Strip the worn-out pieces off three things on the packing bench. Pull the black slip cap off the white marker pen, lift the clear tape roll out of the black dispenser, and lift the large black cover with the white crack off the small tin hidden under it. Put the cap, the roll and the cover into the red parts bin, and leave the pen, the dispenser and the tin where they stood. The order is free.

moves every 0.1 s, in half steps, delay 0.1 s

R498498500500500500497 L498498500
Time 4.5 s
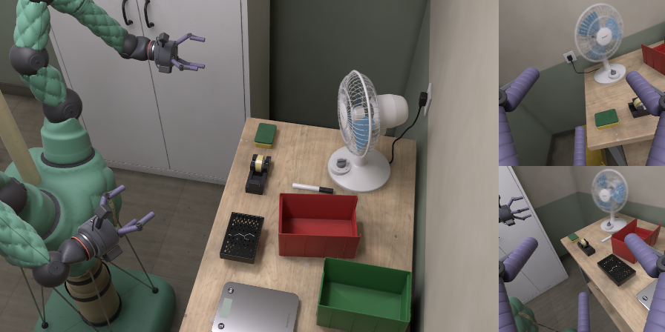C549 R426766452564513576575468442102e328707445 L457778607598507480480491402102e351705593

R507512503
R519536507498498498491
R539566512495496497500
R557594514493494495494
R568614517491494495500
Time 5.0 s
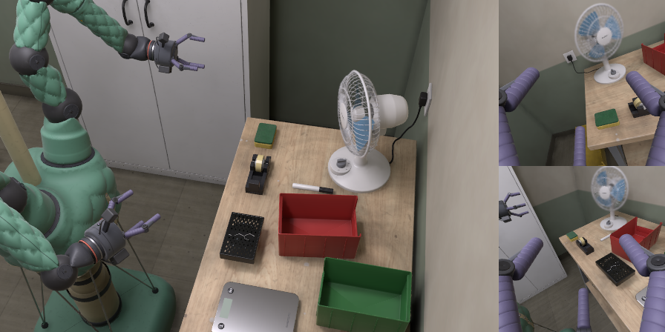C549 R430773453563514576576467444091e332708442 L457778607598507480480491402102e351705593

R572624518491494493494 L498496500
R572628520491494493500
R572628520491494493494
R574628519491494495500
R574630519489494496494
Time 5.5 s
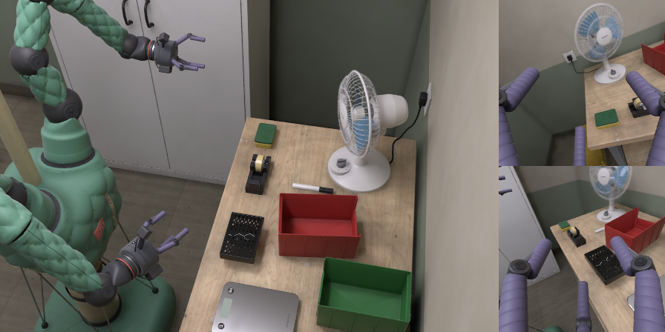C549 R445797457560515579577461449075e352721430 L457778607598507480480491402102e351705593

R575630521489494496500
R576630519489496494494
R576628519491496493500
R576628519491496493496
R570618518491496495500
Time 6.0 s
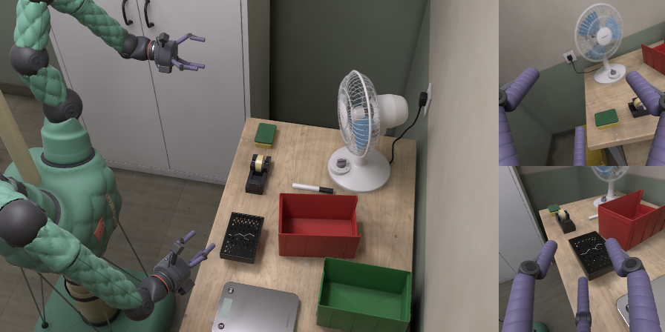C549 R460823460557518580578455456062e373739424 L457778607598507480480491402102e351705593

R560604516491496495500
R542574511
R523542506
R511516502498500498500
hold
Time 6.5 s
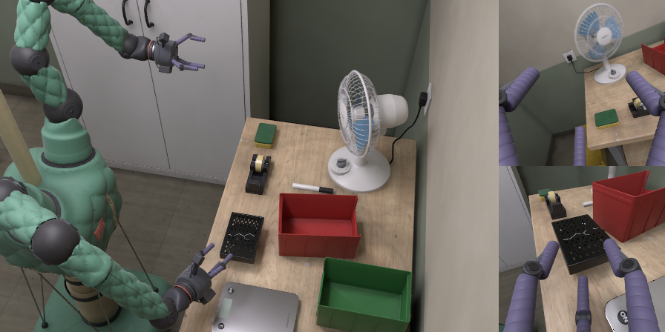C549 R470840463555520581578452460060e386756423 L457778607598507480480491402102e351705593

hold
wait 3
R496496501
R496494501
R496494501
R496494501
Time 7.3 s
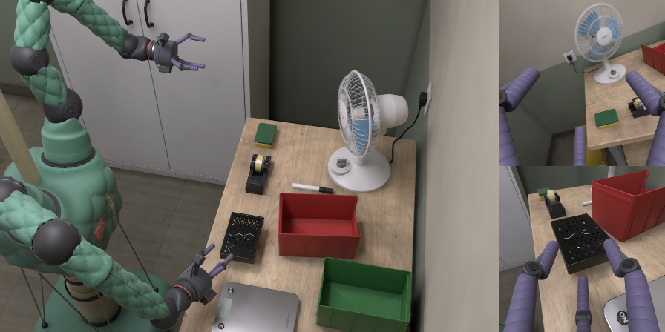C549 R470840463555521581578451460060e386756423 L457778607598507480480491402102e351705593

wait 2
R498498500
R503512506
R508530513
R516552524
R522562531
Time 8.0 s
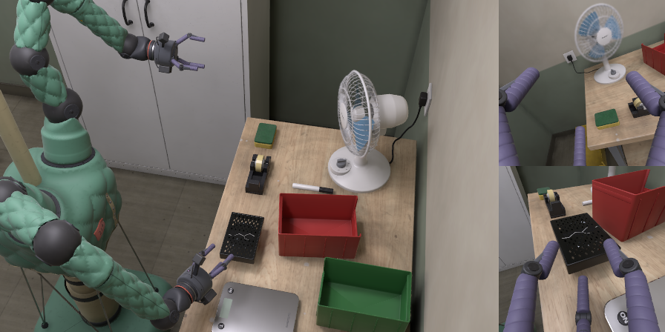C549 R471842464555521581578451460060e387758423 L457778607598507480480491402102e351705593

R527552538
R528536544
R526518542
R523508537498502500460
R514500524498502500460
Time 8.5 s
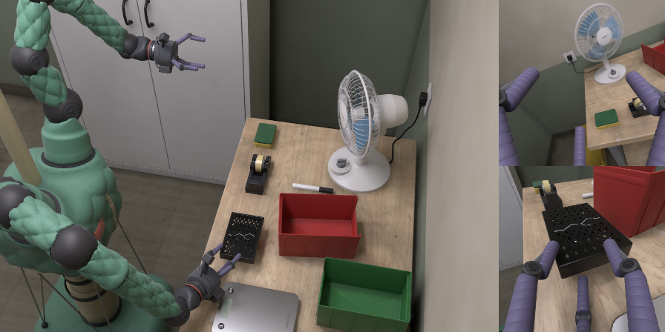C549 R476851471555520581578451460060e393766426 L457778607598507480480491402102e351705593

R506496513498500500460
R501492504500500500500
R498490500500500500460
R498490500500500500460
R498494500500500500490
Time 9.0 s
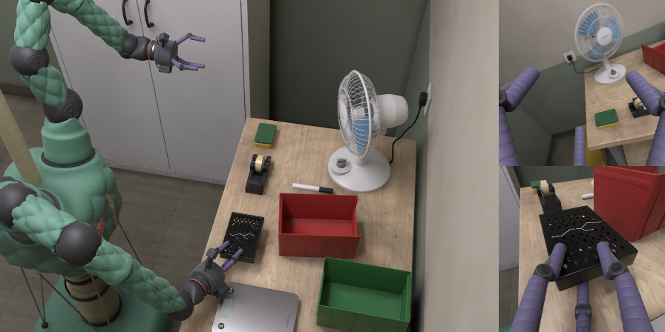C549 R478851474555521581577451460041e395766428 L457778607598507480480491402102e351704593

R498496500498500500490
R498494500498500502490
R496482501496500503490
R496462501496500503490
R496430501
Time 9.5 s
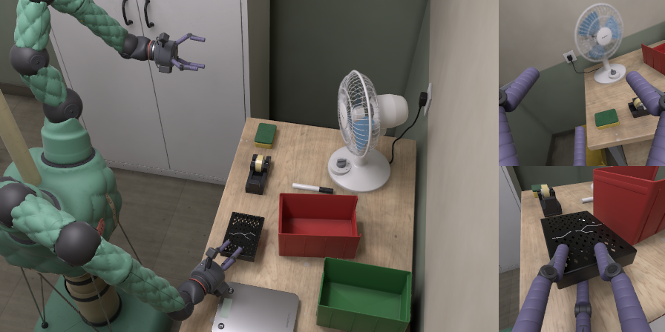C549 R478849474555519581577451459036e394765428 L457778607598507480480491402102e351705593

R498400502498500502490
R501378506497504505490
R502370510498510511490
R503376516497520519490
R506386521497530527500
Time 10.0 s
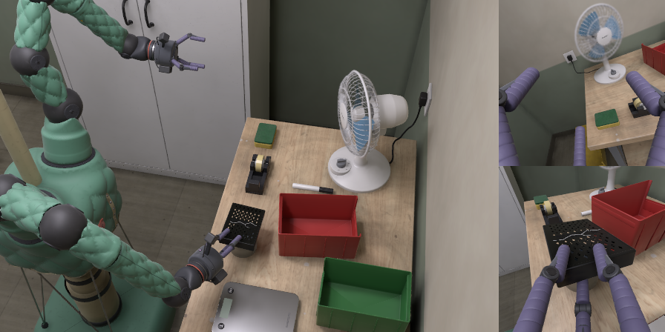C549 R478832474556523579578452459033e389750430 L457778607598507480480491402102e351705593

R506394525497536531500
R509400527496538535500
R513406526496540533500
R519412527496540533500
R525424528495542529500
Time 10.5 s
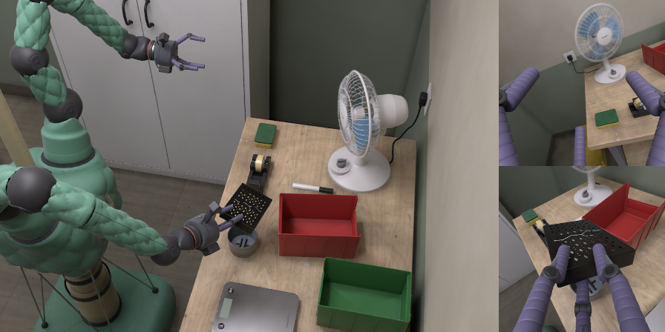C549 R480811479567537565575467442032e376728439 L457778607598507480481491402102e351705593

R533432527496544525500
R542446529494546523500
R552458528493548519500
R562472530493548516500
R570482528492550512500
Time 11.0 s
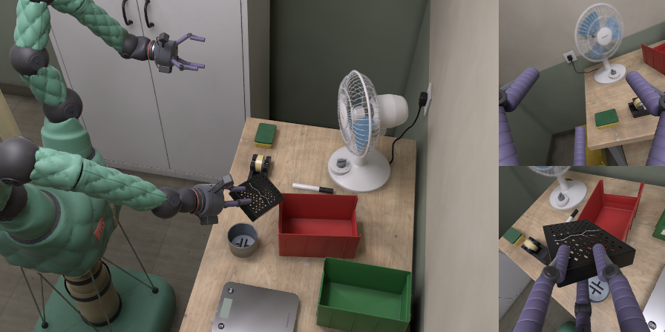C549 R488799485574553542559477423032e371717449 L457778607598507480481491402102e351705593

R576492529490550510500
R580498531490552510500
R582502530489552508500
R584502530489554508500
R584504530489554506500
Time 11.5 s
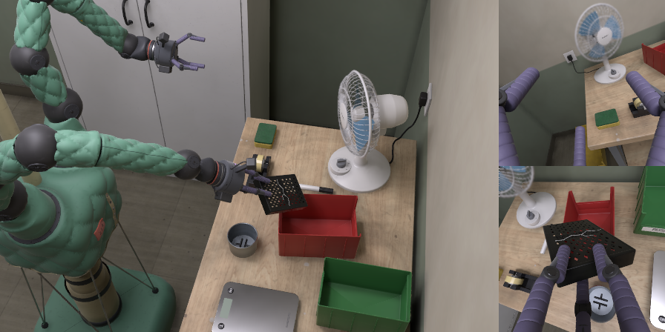C549 R503798491579561512532476409032e380722462 L457778607598507480481491402102e351705593

R584504530487552506500
R584504530487552506500
R582504530487550506500
R574504528489546506500
R559504524490538504500
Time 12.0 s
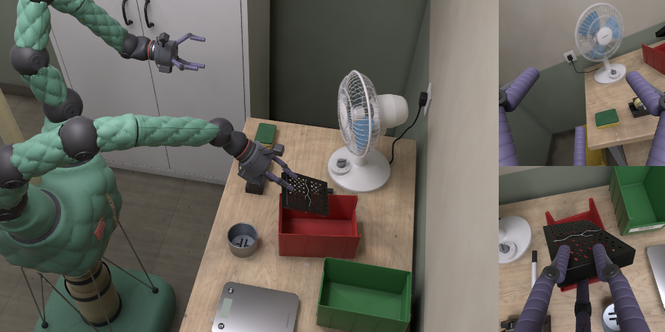C549 R520799496573565479500469405032e397734480 L457778607598507480481491402102e351704593

R537502514494526501500
R517502507
hold
hold
R498496498
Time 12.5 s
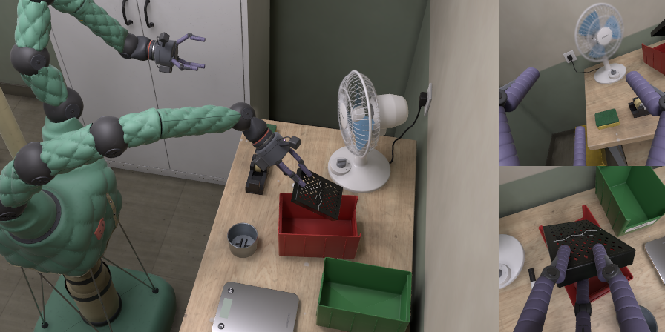C549 R528800500567565464484465408032e407745490 L457778607598507480480491402102e351704592

hold
hold
R500498498494494501500
R503500495486488502500
R509508494478480504500
R513520494474476504500
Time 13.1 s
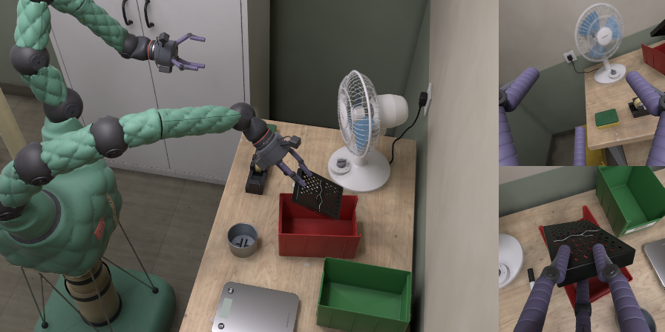C549 R529800500567564464486463408032e407745491 L457778607598507480480491402102e351704592

R519546495478480504500
R526576496484484503500
R532602496
R536620496
R536624496
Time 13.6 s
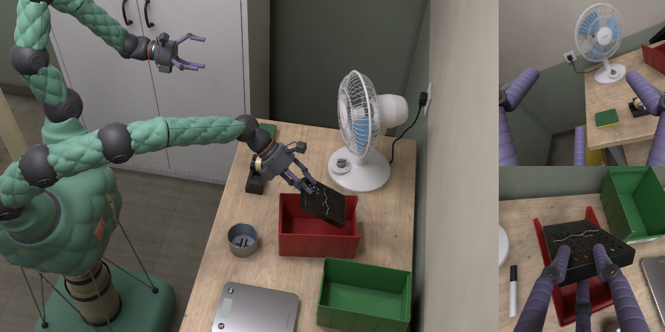C549 R533811499570562464499451413032e411752491 L457778607598507480480491402102e351704592

R530618495
R520592497
R508566497500500498532
R502536498
R498518498
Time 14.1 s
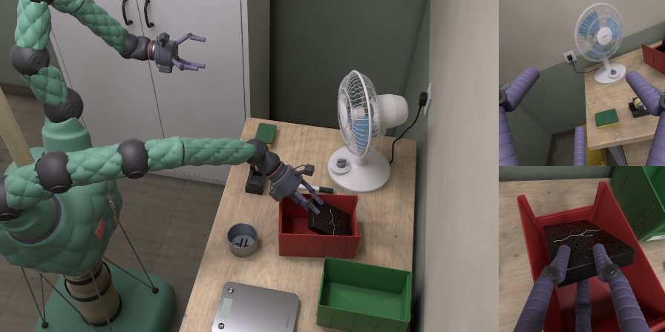C549 R539833499570561464499450413032e417769493 L457779607598507480480491402102e351704592

R498506498500500500500
R496502499
hold
hold
hold
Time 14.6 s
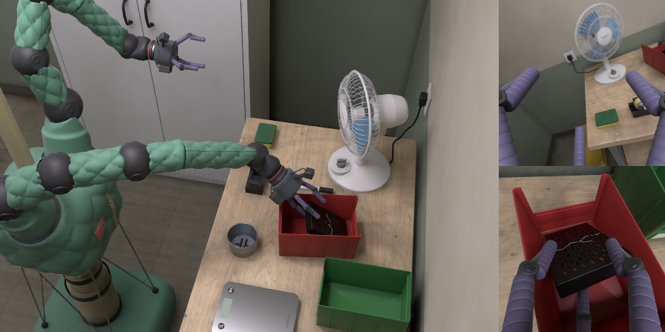C549 R539836499570561464499450413064e417771494 L457778607598507480480491402102e351704592

R498498498500500500503
R497504496505494505500
R497514492508490513508
R496524487514482520500
R495534485519478525508
R497538482521474529500
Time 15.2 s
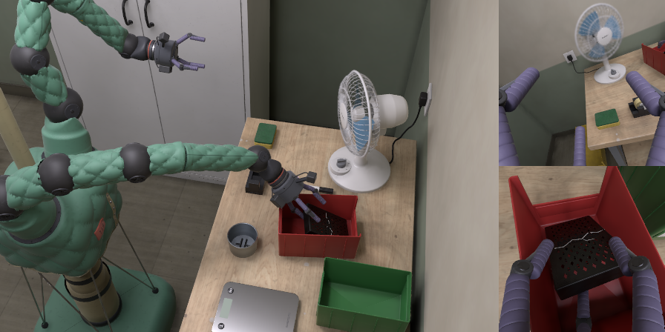C549 R539839498568568471508454412074e418770491 L457778607598507480480491402102e351704592

R497538482524472530503
R498534486521474527500
R496526489518478521500
R495516495513486514500
R495506495507492507500
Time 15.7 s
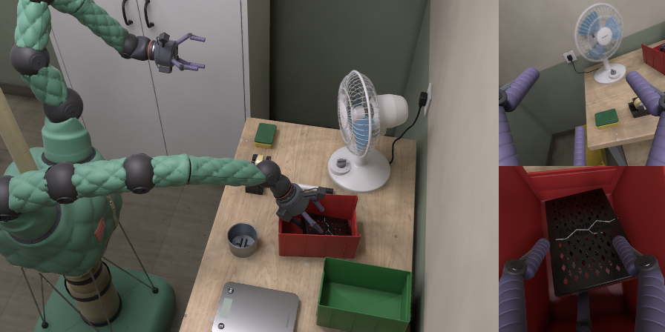C549 R539846495557582491529469409080e421772484 L457778607598507480480491402102e351704592

hold
hold
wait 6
R495496497
hold
hold
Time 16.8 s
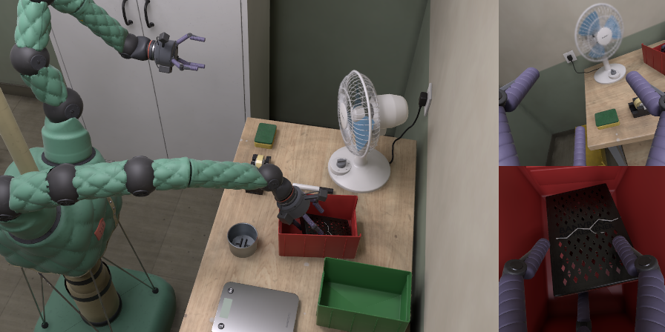C549 R539847495555583494532472410080e422773483 L457778607598507480480491402102e351704592

hold
R496474499 L506504487507502507494
R496452499 L516512475515506514485
R496420499 L529522458523508524500
R492400499 L538530449528510532476
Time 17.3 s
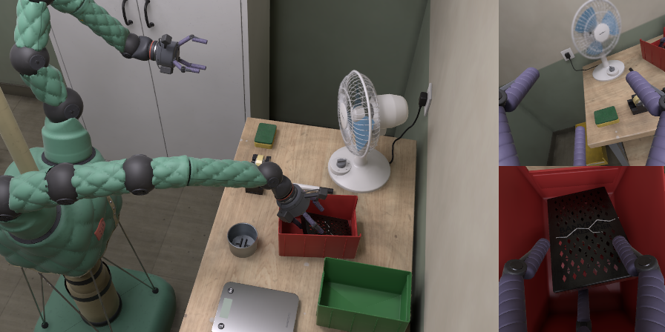C549 R539843494556583494532472410080e422772482 L459780605597512479479495402102e350704592

R476384500 L543536442532512535500
R461380499503498495488 L544536439533512537466
R440404496507498491500 L539532446532512533500
R426434493511496484500 L534528451528510530500
R415460492513494481500 L531524456525510526489
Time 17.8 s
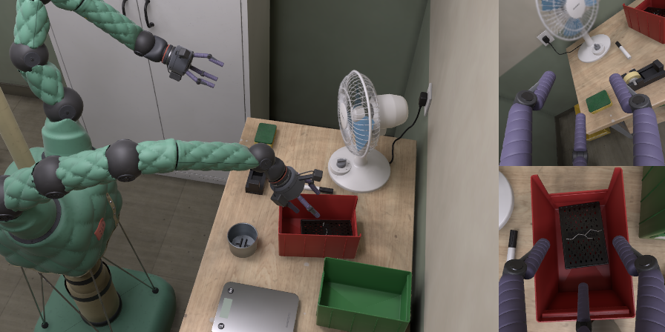C549 R534823494558581496532472409080e416754479 L468787594589538477471509405068e349704595

R411474493517492479477 L529524458523508526500
R410480493518492477500e429418443 L530522460523508524500
R408484494518490477492 L528522461523508524490
R416488496517490481500 L524520465520508521500
R431492502514488487500 L521514472517506515500
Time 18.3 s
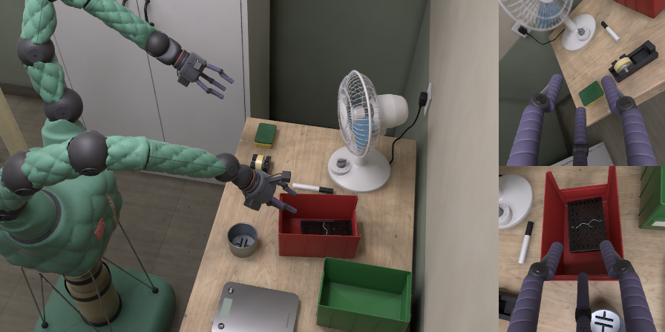C549 R517818493571571506532477408051e401735468 L474793587580557479463518409049e355704598

R448494503513490494500 L517512479512504512500
R458496501510490496500 L515510481510504508500
R462494501510492496500 L515510481510504508500
R463492498509492494500 L513508481510504508500
R463492498509492494500 L513508481510504508491
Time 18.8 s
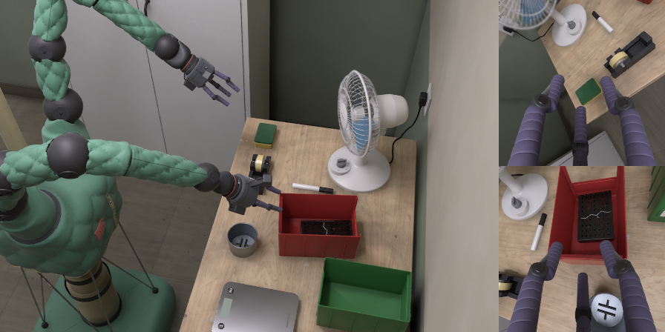C549 R508817493573566517537482409051e392731463 L478796582574565482458522412049e362704600

R465494498508490497500 L513510481507502507500
R468494502506490499500 L515510483507502505500
R472494501506490499500 L513512483507502505500
R474492502506490499500 L513510483505502505500
R472494501508488499500 L513510483505504505500
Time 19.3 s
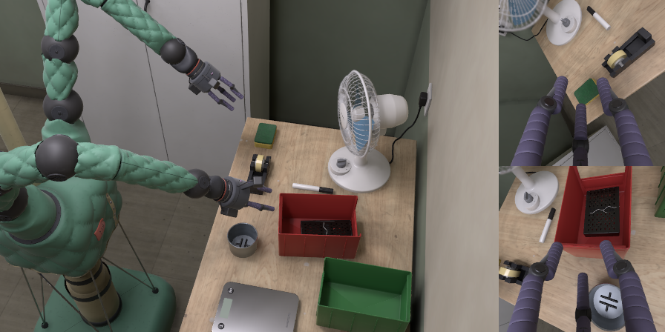C549 R502816493573563524542485410051e387729460 L481799579571569484456525414040e369703600

R472494501508488501500 L513510483505504505500
R472494503506488501500 L513510483507504505500
R474494502506488501500 L513510481507504505496
R460490505510482500500 L526520473507504507500
R442488506516472501500 L540538461509504507500
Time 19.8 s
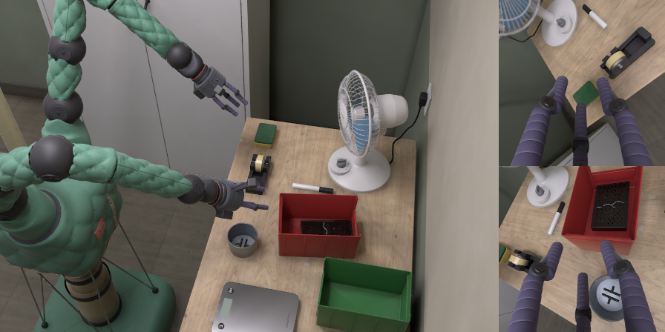C549 R497816494571562533549489414051e386726457 L484802576568572485454527416040e374704600

R432486508519466503500 L558554447511506504500e595536475
R432488508517466503500 L567564442512506500500e594556467
R444490508515474504500 L575568440509506494500e589572462
R462492505509482503500 L578578438506506489500e586590457
L582586435503506483500e581604453
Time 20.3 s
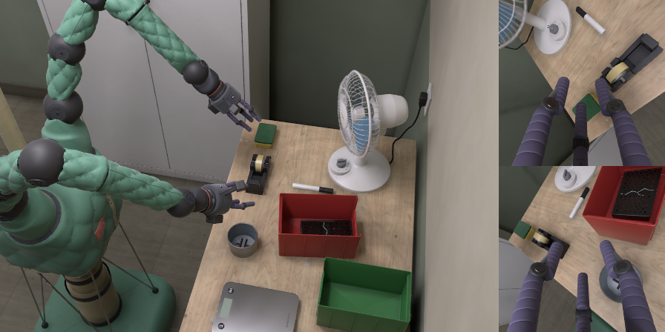C549 R486813495562559552565499424051e383721450 L496813567566574488450531419036e389710596

L582586435501504480500e573614451
L582586435498504478500e566622450
L584588433496504476500e564630448
L586590432496506474500e564636448
L578584438494506477500
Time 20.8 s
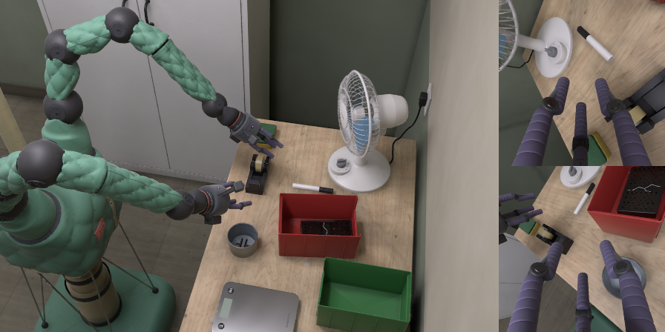C549 R485813495560558554567500426051e382721449 L513831554575565486452538421036e404731587

L568572446496504478500
L544546464
R496496501 L523522480498502490500
hold
L500498498
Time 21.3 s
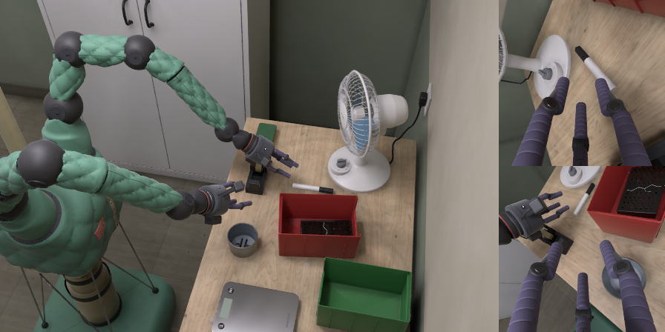C549 R485813495560558554567500426051e382721449 L524843546581556483454541421036e413750580

hold
hold
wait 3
R498498500 L496494501
hold
L496494501
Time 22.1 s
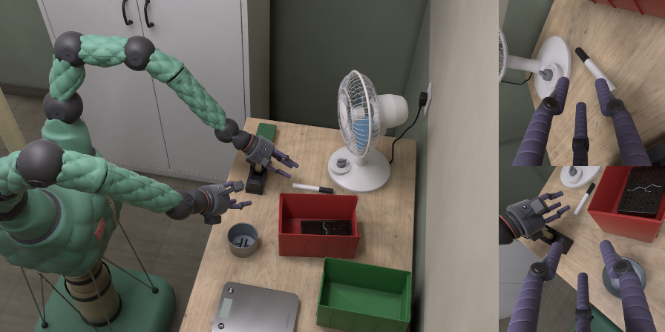C549 R485813495560558554567500426051e382721449 L524843546581556483454542421036e413751580

hold
hold
L513512496
L531530493
L554554486
L566568484500502500500
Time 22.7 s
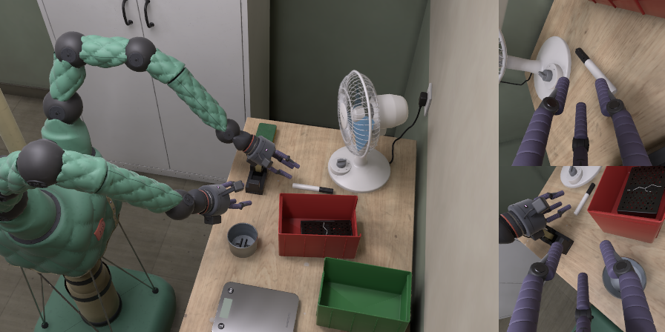C549 R485813495560558554567500426051e382721449 L526844546581556483454542421036e414752579

L564570485
L553562489
L533546492
R496496501 L518530497500500498464
L508516499
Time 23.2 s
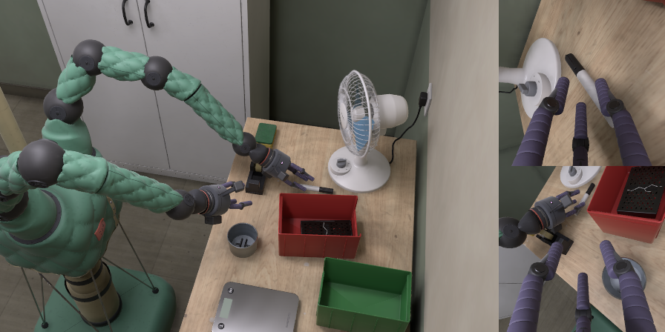C549 R485813495560558554567500426051e382721449 L538857543581556482454541422036e424766575

L504508499
L500504498500500500500
hold
hold
hold
